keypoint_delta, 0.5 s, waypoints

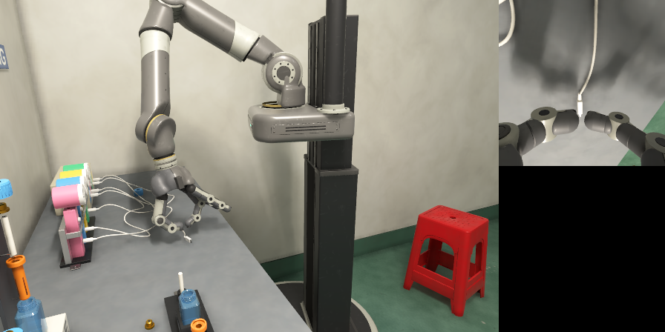R -193 422 866, 20 98 -7, 80 -12 58, 5, tips 0 -16 157, 30 125 157, 0 13 160, -30 125 157. Base. Camera 462, -1 28 96, 100 4 0

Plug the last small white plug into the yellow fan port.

R503525496500500501500500502t500500500i500500500m500500500r500500500 B500500500
